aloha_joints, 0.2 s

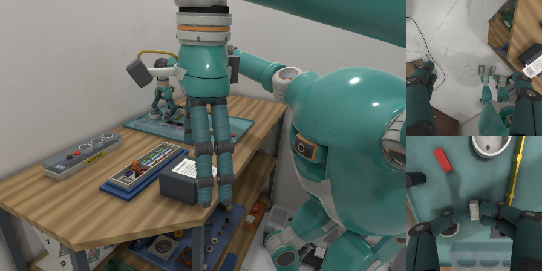R joints 97 99 -83 66 108 -79 -153, 492 -617 19, 0 0 -100, -78 62 0, 16, tips 0 -17 129, 12 16 130, -12 16 130. L joints 156 75 -102 83 -59 103 -51, 522 263 288, 0 0 -100, 0 -100 0, 126, tips 0 75 145, 12 -74 147, -12 -74 147. Torso joints 354. Base. Camera 593 555 462, -22 -88 -42, -97 23 3
[2.719, 1.306, -1.773, 1.451, -1.038, 1.804, -0.885, 1.00, 0.000, 0.075, 0.145, 0.012, -0.074, 0.147, -0.012, -0.074, 0.147, 1.698, 1.723, -1.455, 1.152, 1.887, -1.373, -2.666, 0.13, 0.000, -0.017, 0.129, 0.012, 0.016, 0.130, -0.012, 0.016, 0.130, 0.354, 0.000, 0.000, 0.000]

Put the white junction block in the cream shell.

[2.719, 1.306, -1.773, 1.451, -1.038, 1.804, -0.885, 1.00, 0.000, 0.075, 0.145, 0.012, -0.074, 0.147, -0.012, -0.074, 0.147, 1.698, 1.723, -1.455, 1.152, 1.887, -1.373, -2.665, 0.12, 0.000, -0.015, 0.129, 0.012, 0.014, 0.130, -0.012, 0.014, 0.130, 0.354, 0.000, 0.000, 0.000]
